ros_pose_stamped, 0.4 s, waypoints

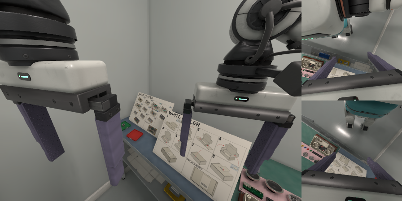R 369 -61 1178, 0 0 -100, 0 100 0, 128. L 248 181 1220, 0 0 -100, 0 100 0, 128. Base. Camera 161 28 1389, 88 28 -38, 30 -95 0
right_pose: {position: {x: 0.3691, y: -0.0612, z: 1.1784}, orientation: {x: -0.001, y: -1.000, z: -0.001, w: 0.002}}
right_gripper: {position: 0.1280}
left_pose: {position: {x: 0.2476, y: 0.1808, z: 1.2201}, orientation: {x: 0.001, y: -1.000, z: 0.002, w: 0.001}}
left_gripper: {position: 0.1280}
base: {forward: 0.0000, left: 0.0000, turn_left: 0.000}

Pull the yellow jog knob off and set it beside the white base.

right_pose: {position: {x: 0.3677, y: -0.0629, z: 1.1793}, orientation: {x: -0.001, y: -1.000, z: -0.001, w: 0.000}}
left_pose: {position: {x: 0.2467, y: 0.1801, z: 1.2210}, orientation: {x: 0.001, y: -1.000, z: 0.001, w: 0.000}}
base: {forward: 0.0426, left: -0.0002, turn_left: 0.000}
